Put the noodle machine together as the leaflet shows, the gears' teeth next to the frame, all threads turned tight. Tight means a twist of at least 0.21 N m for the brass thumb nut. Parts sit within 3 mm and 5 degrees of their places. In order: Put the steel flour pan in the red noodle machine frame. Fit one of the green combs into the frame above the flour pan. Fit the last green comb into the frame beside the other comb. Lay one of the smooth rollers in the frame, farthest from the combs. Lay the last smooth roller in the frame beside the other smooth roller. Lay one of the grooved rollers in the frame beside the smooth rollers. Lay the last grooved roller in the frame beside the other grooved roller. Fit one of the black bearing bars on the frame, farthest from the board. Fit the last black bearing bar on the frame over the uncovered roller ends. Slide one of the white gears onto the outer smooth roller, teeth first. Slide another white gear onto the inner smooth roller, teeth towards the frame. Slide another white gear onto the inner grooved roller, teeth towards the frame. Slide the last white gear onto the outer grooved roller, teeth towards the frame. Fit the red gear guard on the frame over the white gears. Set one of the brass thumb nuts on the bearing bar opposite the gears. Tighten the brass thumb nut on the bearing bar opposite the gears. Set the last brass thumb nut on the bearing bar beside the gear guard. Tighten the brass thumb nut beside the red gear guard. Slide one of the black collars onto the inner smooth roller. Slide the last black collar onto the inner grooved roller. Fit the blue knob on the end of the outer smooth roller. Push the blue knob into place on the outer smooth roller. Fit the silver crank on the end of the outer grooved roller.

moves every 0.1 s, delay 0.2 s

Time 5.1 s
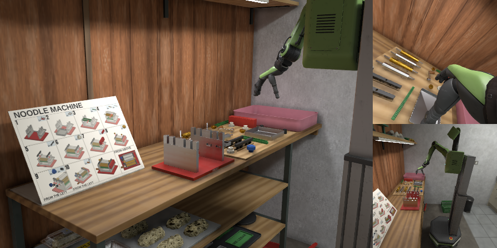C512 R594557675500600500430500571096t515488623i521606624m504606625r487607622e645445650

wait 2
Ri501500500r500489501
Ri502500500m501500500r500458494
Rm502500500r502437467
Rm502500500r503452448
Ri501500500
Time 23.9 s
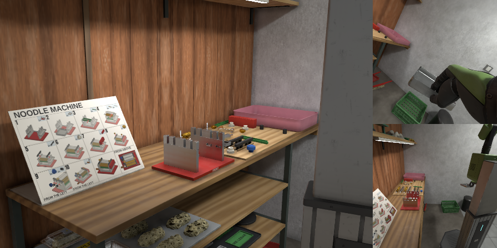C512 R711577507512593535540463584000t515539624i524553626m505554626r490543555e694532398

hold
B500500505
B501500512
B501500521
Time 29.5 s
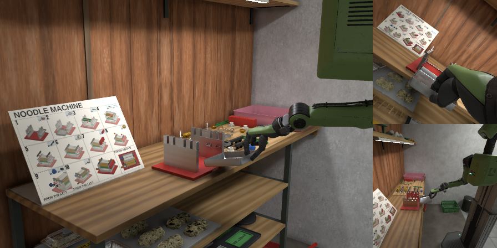C512 R556594553476596515425472559000t515539624i524553626m506553625r490543555e656543509

hold
hold
R498499500
hold
hold
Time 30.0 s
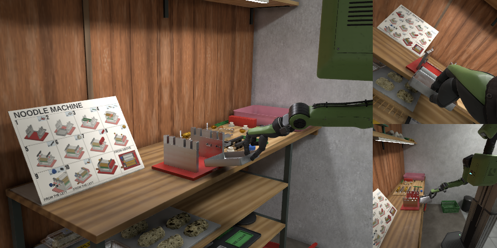C512 R556594553476596515425472559000t515539624i524553626m506553625r490543555e656543509

hold
R500500501
R500501502500500501500
R500502502
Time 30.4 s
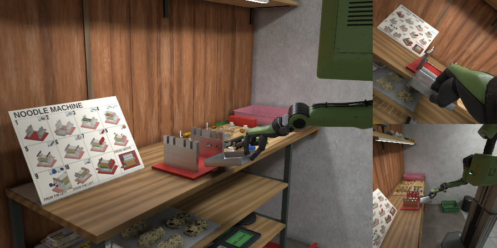C512 R556594552477596515425472559000t515539624i524553626m506553625r490543555e655543509

R499503502501499502500
R498503502
R497502503
R493502505501500502500
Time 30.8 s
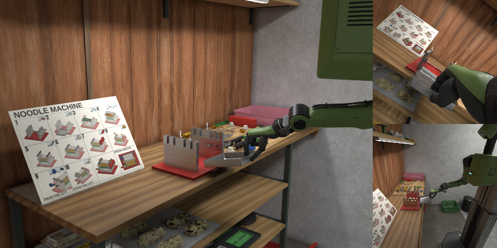C512 R556595553475596515425471559000t515539624i524553626m506553625r490543555e656543509

R490503506502500502500
R490503507502501502500
R490503507
R489503507502501501500
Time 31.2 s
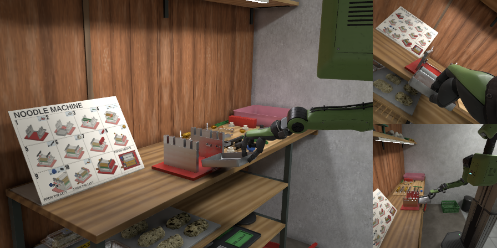C512 R554596554473595516425469558000t515539624i524553626m506553625r490543555e653545509

R490502507
R494501505501500501500
hold
hold
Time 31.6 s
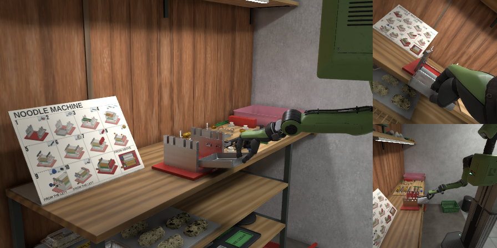C512 R549598558472594519426467558000t515539624i524553626m506553625r490543555e648548508

hold
hold
R494502503502499502500
R488506505503498503500
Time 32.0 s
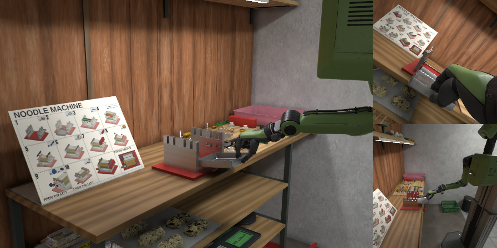C512 R549598558472594519426466558000t515539624i524553626m506553625r490543555e648548508

R486508506504498503500
R486507506504499503500
R485507508503500503500
R484507510
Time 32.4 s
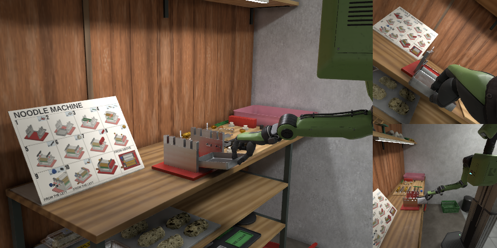C512 R546600559469593521426463556000t515539624i524553626m506553625r490543555e644550507

R482507512502501502500
R480506513502501502500
R480505514501502501500
R481503515501502500500t501513495
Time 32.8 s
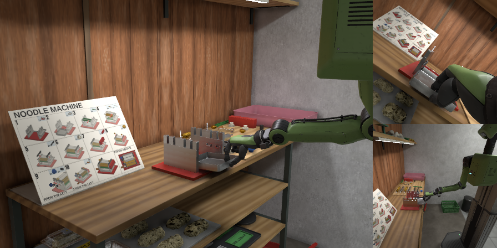C512 R538603564466591524427458554000t515539624i524553626m506553625r490543555e636554506

R482501514501502500500
R482501514
R483501514501502500500
R484501513
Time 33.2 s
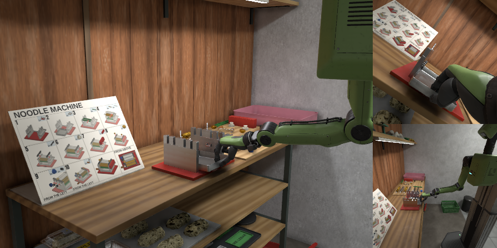C512 R530605570466590526429457556000t515539624i524553626m506553625r490543555e626556508

R487501510500501499500
R491501507500501499500
R496500504
hold
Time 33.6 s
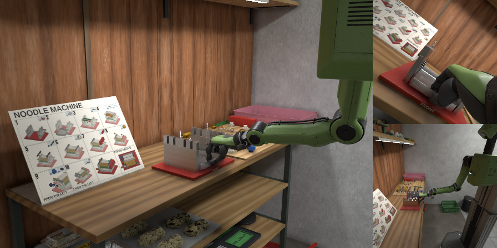C512 R523606575467591527430458557000t515539624i524553626m506553625r490543555e617556511

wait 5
R501500500
hold
hold
hold
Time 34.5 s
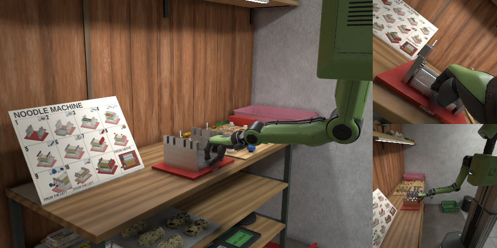C512 R523606576468591527430458557000t515539624i524553626m506553625r490543555e616556511

R500499500500500499500t501507498i499496499m500497499
Rt500501500i500499500m500499500
Rt500498500i500501500m500501500
Rt500498500i500503500m500503500
Rt500497499i500504499m500504499
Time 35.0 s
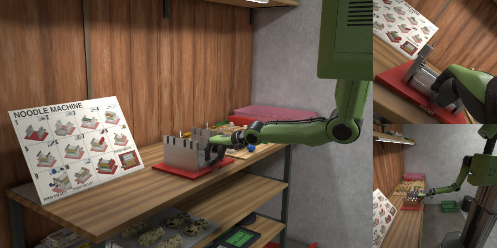C512 R523606576469591527429459557001t515538624i524553626m506554625r490543555e616556511

Rt500494500i500509500m500507500r500499503
Rt500495500i500507500r500498506
Rt500498501r500497507
Rr500499506
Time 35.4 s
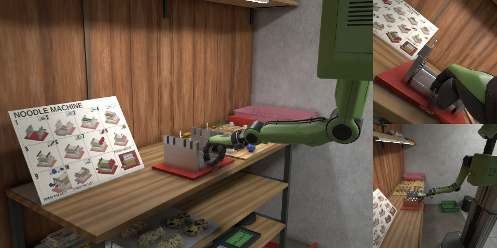C512 R523606576469591527429458557010t515534624i524558625m506558625r490543556e616556511

Rm500501500r500500504
Rr500500503
hold
hold
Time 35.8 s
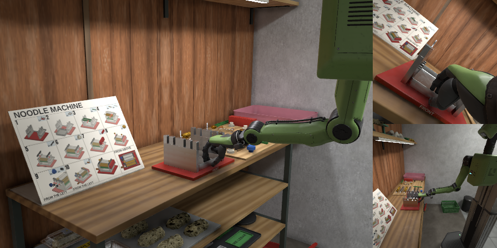C512 R523606576469591527429459557016t515532625i524562626m506562625r490541564e616556511

R502486499500500501500
R503472498t500499500
R503460497500501501500
R502455498501501500500
R501449499501501500500
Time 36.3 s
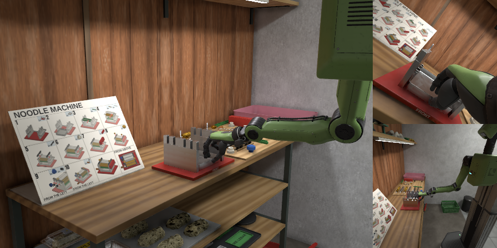C512 R523601575468591528430458557016t515532625i524562626m506562625r490540566e619556512

R500446501501503500500t500497500i500504500m500504500
R501447509500506499500t500495500i500505500m500505500
R504454523498511497500
R512475548492520495500
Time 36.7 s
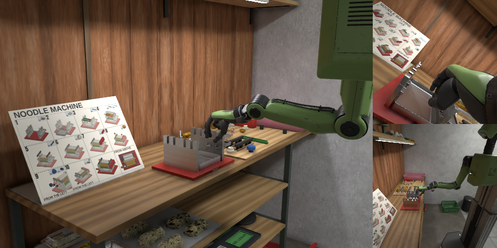C512 R524580575469590530432457559018t515530625i524563626m506563625r490540566e623554516

R521494571487530493500
R532499581485537493500
R542493580485541495500
R552484574486544497500
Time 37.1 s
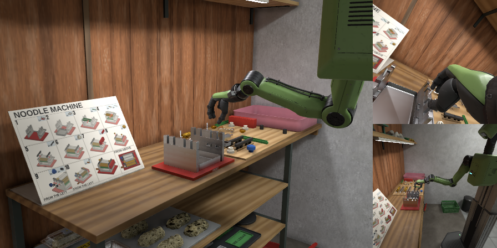C512 R529568593483595527449468580026t515526625i524567626m506567625r490540566e616547531

R559477566487546498500
R561473553489545500500
R559473540490543501500
R553475527492537501500
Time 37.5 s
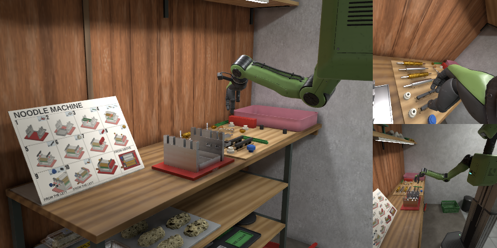C512 R546564620499599513497487599026t515526625i524567626m506567625r490540566e605533548

R546478516493531501500
R536484508495524501500
R526488504496518501500
R514493501498510500500
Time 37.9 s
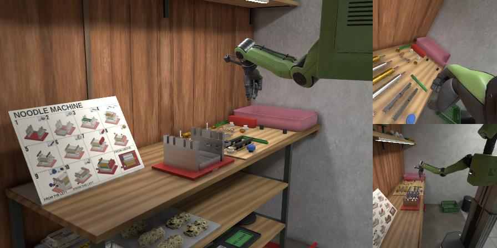C512 R570553636500600497556502583026t515526625i524567626m506567625r490540566e602519558

hold
hold
hold
R500500500500500500500
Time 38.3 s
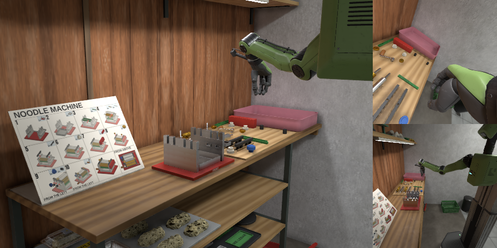C512 R577549637498600494570506571026t515526625i524567626m506567625r490540566e602515561

R501500500
B500500496
B500500487
B500500476
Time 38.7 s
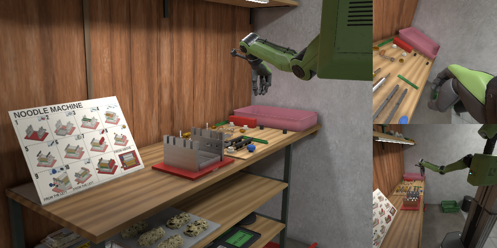C512 R577549637498600494570506571026t515526625i524567626m506567625r490540566e602515561

R502500500 B500500466
B500500458
B500500450
R500500500500500500500 B500500442
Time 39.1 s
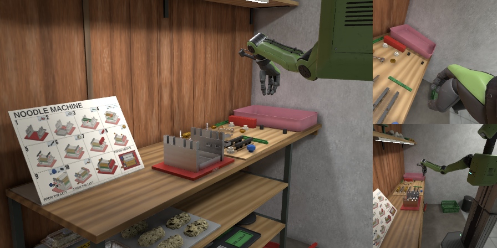C512 R586549638498600494573505568026t515526625i524567626m506567625r490540566e609515561

R501499500 B500500435
B500500429
B500500425
B500500420
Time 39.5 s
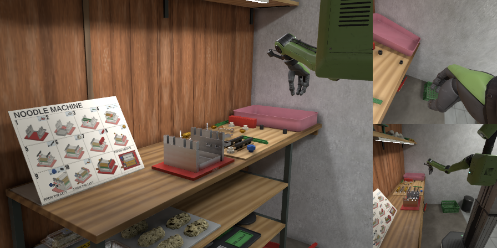C512 R623549637497600494584505554026t515526625i524567626m506567625r490540566e629515558

B500500418
R500500499 B500500416
B500500417
B500500417
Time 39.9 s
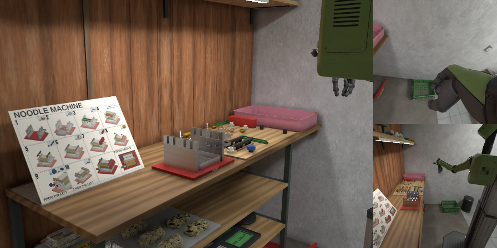C512 R667549628496600495594505533026t515526625i524567626m506567625r490540566e655515549

B500500420
B500500423
B500500428
B500500433
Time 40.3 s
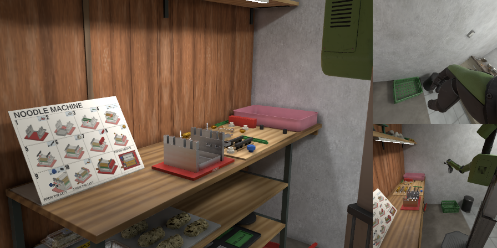C512 R711549607495600496599505509026t515526625i524567626m506567625r490540566e680515533

B500500439
R499500500 B500500447
B500500455
R498499501 B500500464
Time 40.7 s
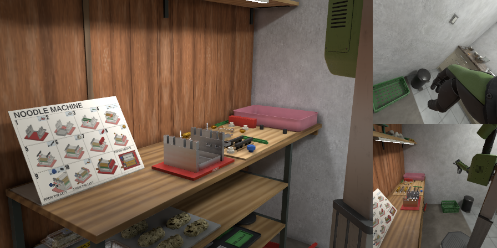C512 R742549582494600497599505489026t515526625i524567626m506567625r490540566e697515516

B500500473
B500500483
R498500501
B508500499
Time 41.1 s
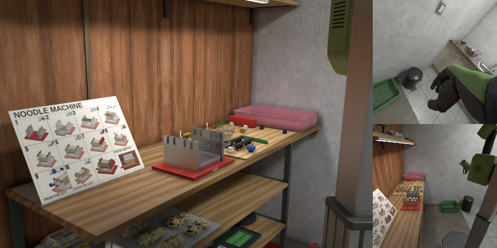C512 R756549567494600498598506479026t515526625i524567626m506567625r490540566e705515505

B522500501
R500501502 B538500501
B549500501
B554500501
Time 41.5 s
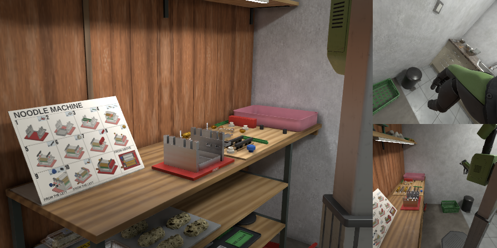C512 R758549565494600499597506477026t515526625i524567626m506567625r490540566e706515508

B552500501
B543500500
B528500500
B511500501
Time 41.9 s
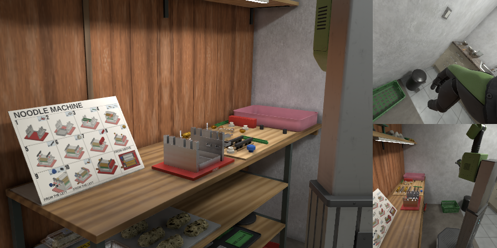C512 R758550587494600498597506477026t515526625i524567626m506567625r490540566e705515529

B501500506
B498500514
B499500524
R498501504500500500500 B500500535
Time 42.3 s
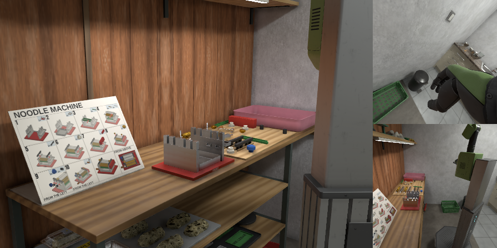C512 R757550598494600498597505478026t515526625i524567626m506567625r490540566e705515537

B501500544
R498500501 B500500552
B500500559
R499499499 B500500566
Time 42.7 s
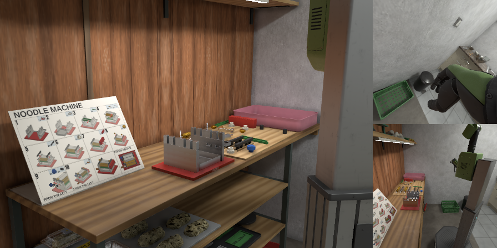C512 R744550612494600498599506487026t515526625i524567626m506567625r490540566e698515547

B500500572
B500500576
B500500579
R499499499 B500500582
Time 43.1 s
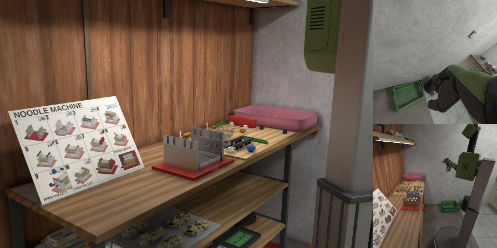C512 R715549636494600497600506506026t515526625i524567626m506567625r490540566e682515563

B500500584
B500500584
B500500582
B500500580
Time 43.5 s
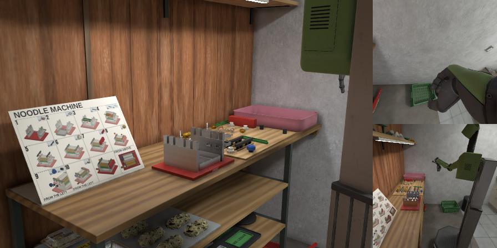C512 R673549658495600496595506530026t515526625i524567626m506567625r490540566e659515579

B500500577
B500500572
B500500566
B500500559
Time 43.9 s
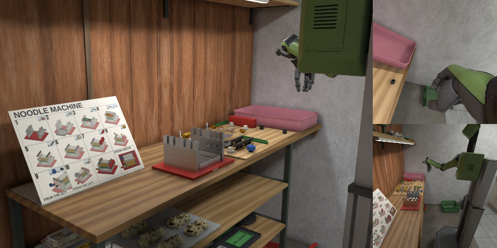C512 R628549669497600495586506551026t515526625i524567626m506567625r490540566e632515589

B500500552
B500500543
R501499500 B500500534
B500500525
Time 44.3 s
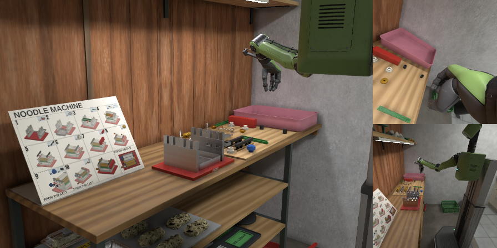C512 R595549670498600494576506564026t515526625i524567626m506567625r490540566e611515593

R501500501 B500500515
R502500501
hold
hold
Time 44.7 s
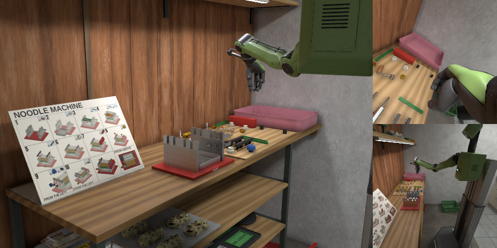C512 R577549669498600494570506571026t515526625i524567626m506567625r490540566e601515593

hold
hold
hold
R500502500
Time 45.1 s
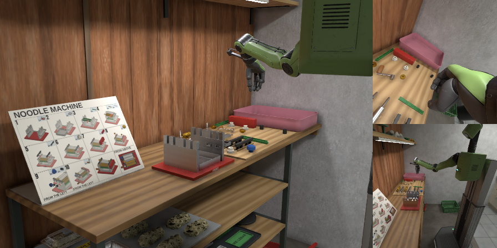C512 R577549669498600494570506571026t515526625i524567626m506567625r490540566e601515593

R500507500e500507500
R500515499e500516500
R500522500e500522500
R500526500e500524499
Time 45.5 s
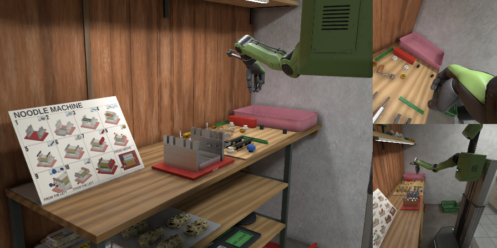C512 R577552669498600494570506571026t515526625i524567626m506567625r490540566e601516593

R500527500e500524499
R500524499e500523500
R500522499e500522500
R500521500e500521500
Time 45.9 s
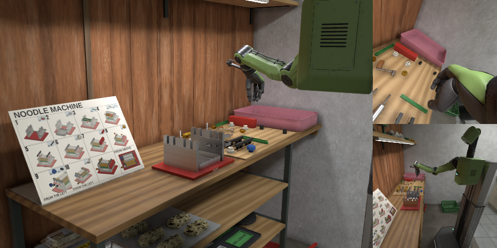C512 R577563669498600494570506571026t515526625i524567626m506567625r490540566e601526593

R500520500e500520500
R500518500e500520500
R500520499e500521500
R500521500e500521500
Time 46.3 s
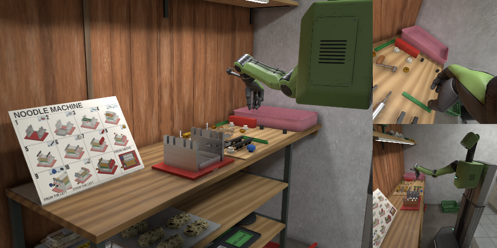C512 R577571669498600494570506571026t515526625i524567626m506567625r490540566e601535593

R500518500e500520500
R500512500e500518501
hold
hold
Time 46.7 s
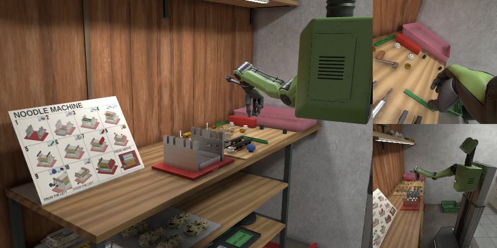C512 R577580669498600494570506571026t515526625i524567626m506567625r490540566e601543593

hold
hold
hold
hold
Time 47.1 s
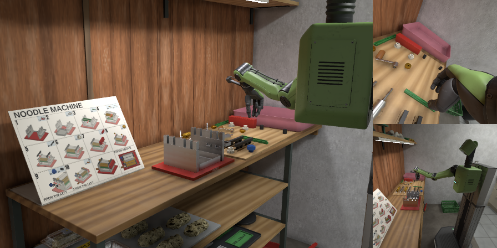C512 R577580669498600494570506571026t515526625i524567626m506567625r490540566e601546593

hold
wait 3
R499501499
hold
hold
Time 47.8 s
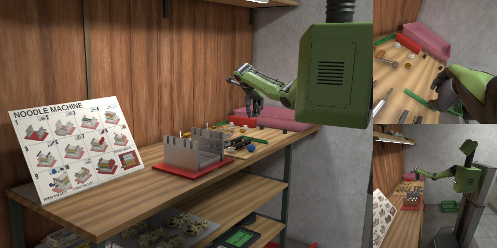C512 R577580669498600494570506571026t515526625i524567626m506567625r490540566e601546593

hold
R502512501
R505526502501501500500
R506536503
